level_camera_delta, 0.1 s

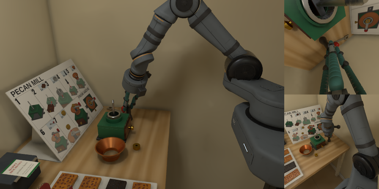R -70 470 883, -24 90 36, -97 -22 -9, 24. Camera 544, 0 42 91, 100 0 0

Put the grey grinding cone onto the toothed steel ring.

R497463495500498500476
